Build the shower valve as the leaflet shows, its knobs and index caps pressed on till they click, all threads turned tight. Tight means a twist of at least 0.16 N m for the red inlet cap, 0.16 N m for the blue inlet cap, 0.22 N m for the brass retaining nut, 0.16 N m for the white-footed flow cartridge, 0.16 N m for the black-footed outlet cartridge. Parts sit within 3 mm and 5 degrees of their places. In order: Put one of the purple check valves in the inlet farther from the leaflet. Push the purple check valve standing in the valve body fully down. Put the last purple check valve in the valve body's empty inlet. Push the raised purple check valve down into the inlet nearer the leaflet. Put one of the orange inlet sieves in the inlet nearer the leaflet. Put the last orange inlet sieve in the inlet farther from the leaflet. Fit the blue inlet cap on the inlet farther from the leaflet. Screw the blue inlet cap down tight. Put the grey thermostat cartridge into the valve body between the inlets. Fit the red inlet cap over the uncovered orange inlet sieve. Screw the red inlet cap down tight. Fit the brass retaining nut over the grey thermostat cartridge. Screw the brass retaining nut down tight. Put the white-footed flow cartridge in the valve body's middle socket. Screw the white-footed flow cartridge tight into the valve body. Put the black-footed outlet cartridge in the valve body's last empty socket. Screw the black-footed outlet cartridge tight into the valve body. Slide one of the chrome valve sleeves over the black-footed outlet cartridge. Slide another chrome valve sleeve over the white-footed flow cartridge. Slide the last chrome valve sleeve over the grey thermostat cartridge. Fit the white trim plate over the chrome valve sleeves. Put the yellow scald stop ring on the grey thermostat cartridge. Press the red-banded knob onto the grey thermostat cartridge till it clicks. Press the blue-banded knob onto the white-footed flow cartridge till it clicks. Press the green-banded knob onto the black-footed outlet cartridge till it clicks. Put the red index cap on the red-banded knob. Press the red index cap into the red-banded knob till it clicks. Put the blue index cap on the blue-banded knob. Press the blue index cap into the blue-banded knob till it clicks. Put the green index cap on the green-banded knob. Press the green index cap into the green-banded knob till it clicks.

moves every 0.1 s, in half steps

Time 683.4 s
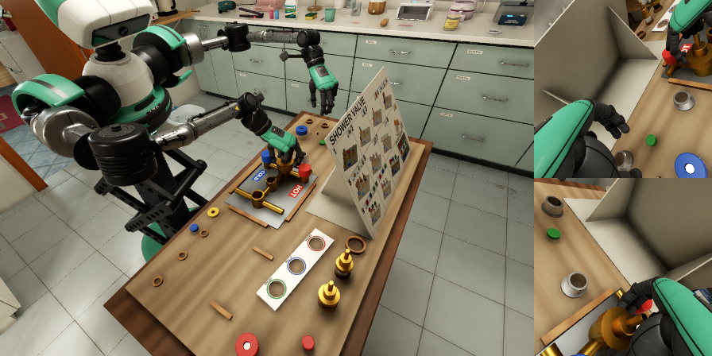C544 R504632406500600500595500470049t513514624i523579625m507578626r490541558l479541552e430567344 L537615455501600500458500591047t515485624i523423625m506422625r490460566l479461559e466573532

R502496504499604498500t503520497i499491499r500501498l500501499e543506579
R502498499499604498500
R503496501499604498500t506520497l500501499
R503496501500604500500m500490497r499502499e533520593
R503496501500604500500
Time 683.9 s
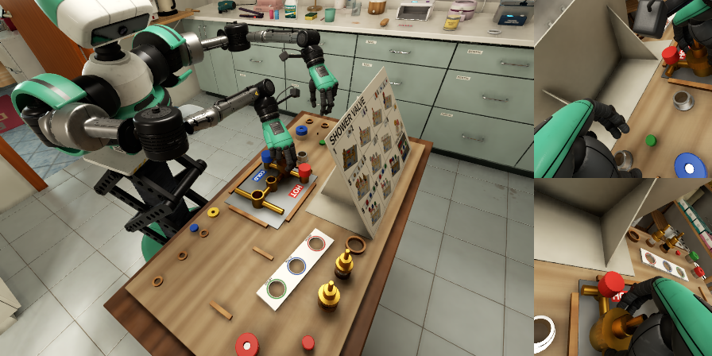C544 R505632406501600500531500405049t514514624i523578625m506578626r490542556l478542551e440572365 L537615455501600500458500591047t515485624i523423625m506422625r490460566l479461559e466573532

R503494501498602501500
R500496500498570501500
R498496501498530501500
hold
hold
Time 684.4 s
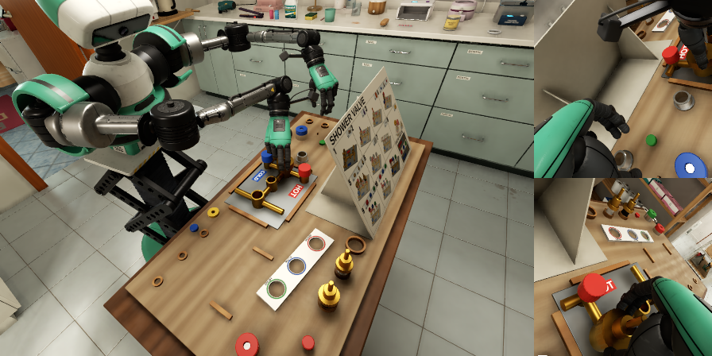C544 R505632406501600499491499400048t516515624i523578625m506578625r490543556l478542551e442575378 L537615455501600500458500591047t515485624i523423625m506422625r490460566l479461559e466573532

R500498500500500500500t501519497
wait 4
R497500499t500511499i500496500m500494499
R496500500503492501500t500502500i500499500m500499500
R497500499503458501500t500499500i500501500m500501500e495486455
R498500501502422499500t499499500i500502500m500502500
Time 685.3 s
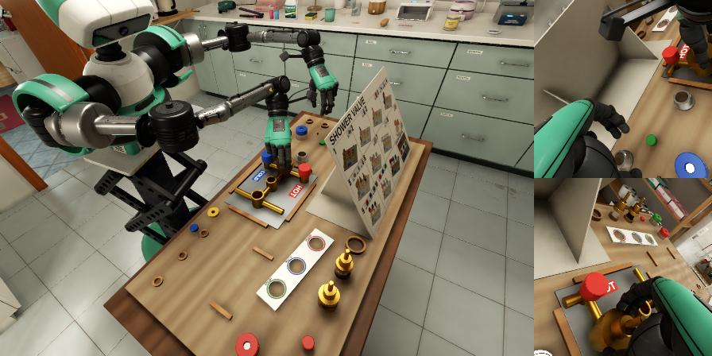C544 R505632406500600500503500400050t517514625i523578626m506579625r490543556l478542551e442574375 L538615455500600500458500591047t515485624i523423625m506422625r490460566l479461559e466573532

R497500499500402500500t499498500i500502500m500502500
R497500499500398500500t499498500i500502500m500503500e474474412
R500500500500398500500t499496500i500504500m500504500r500498502l500499502
R500498500500398500500t499498500r500499504
R498500501500398500500r501497505l501498505e460488419
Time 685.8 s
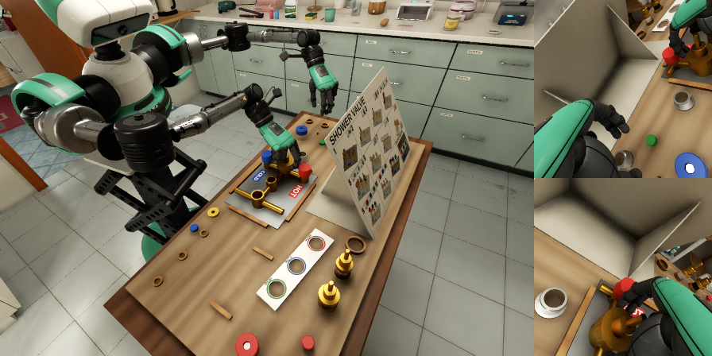C544 R504632406500600499576500435058t516510625i523582626m506583625r490542557l478541552e435569352 L537615455501600500458500591047t515485624i523423625m506422625r490460566l479461559e466573532

R500498500502398499500r500499506l501499503
R500502500503398501500r500500504l501498504e458498436
R502498499503400501500r500501503
R502498499502406499500r500500502l500499503e471496466
R502498499502414499500r500500502
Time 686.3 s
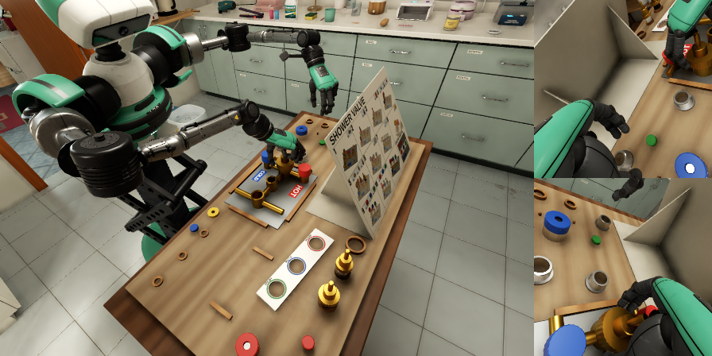C544 R504632406500600499597500523059t515509625i523584626m506584625r490541564l479539558e425567337 L538615455501600500458500591047t515485624i523423625m506422625r490460566l479461559e466573532

R502496499502420499500
R502500499501422502500r500500501
R504500498500420500500
R502500499500412500500
R500500500500402500500
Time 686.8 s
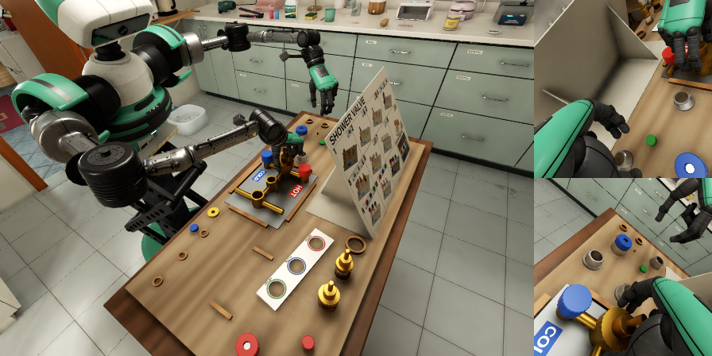C544 R504632405500600499556501583059t515509625i523584626m506584625r490540566l478539559e426576338 L537615455501600500458500591047t515485624i523423625m506422625r490460566l479461559e466573532

R498500501502398499500
R498500501502400499500
R498498501500434500500
R499498503500474500500
hold
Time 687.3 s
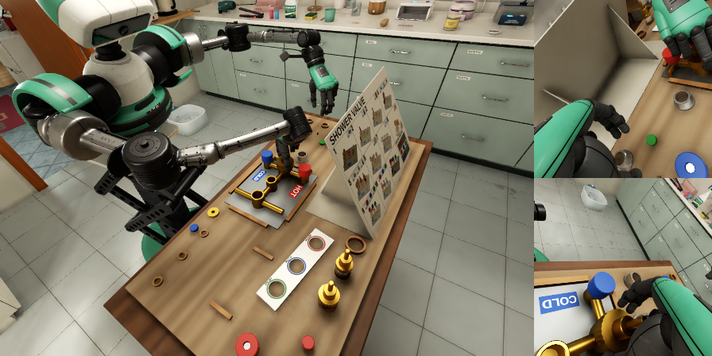C544 R504632406500600500484500599059t515509625i523584626m506584625r490540566l478539559e435581353 L538615456500600500458500591047t515485624i523423625m506422625r490460566l479461559e466573532

hold
hold
hold
R502500499
hold
